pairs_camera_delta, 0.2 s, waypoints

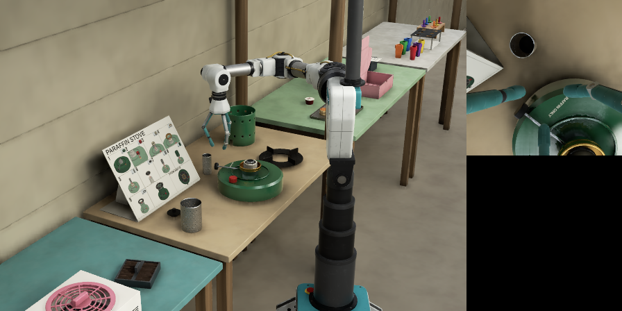R -53 -47 2856, 2 91 41, 100 1 -8, 54, tips 0 -33 199, 29 17 200, -29 16 200. Base. Camera 1288, -1 -91 -41

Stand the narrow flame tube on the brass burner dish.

position x=-45 y=+4 z=+40 rotation rx=+0.3 ry=-0.2 rz=+0.5 grip=-9 thumb thumb_x=+0 thumb_y=+1 thumb_z=+0 index index_x=-2 index_y=-1 index_z=+0 middle middle_x=+2 middle_y=-1 middle_z=+0 | base forward=+0 left=+0 turn_left=+0.0
